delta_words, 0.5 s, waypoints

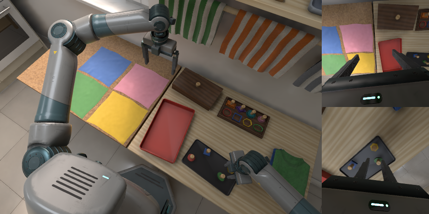R 324 920 96, 1 100 0, 9 0 -100, 44. L -8 684 541, 0 100 0, 90 0 -44, 128. Base. Camera 1779, 0 90 43, 100 1 0

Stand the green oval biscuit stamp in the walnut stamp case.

R left 17 down 57 near 20 cw 1 L right 0 tipaway 0 B500500500
